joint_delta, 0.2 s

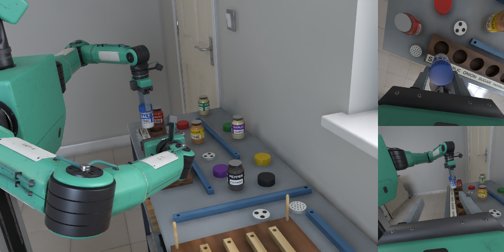R joints 87 41 -108 110 10 44 -115, 445 19 201, -37 93 0, 93 37 -1, 84. L joints 87 93 -83 133 92 -92 -112, 368 429 150, 0 0 -100, 47 -88 0, 53. Torso joints 541. Base. Camera 585 -1003 639, -3 92 -38, 100 0 -9

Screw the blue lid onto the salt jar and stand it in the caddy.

R502500499501498499502500 L496502498502496505499490 B500500500
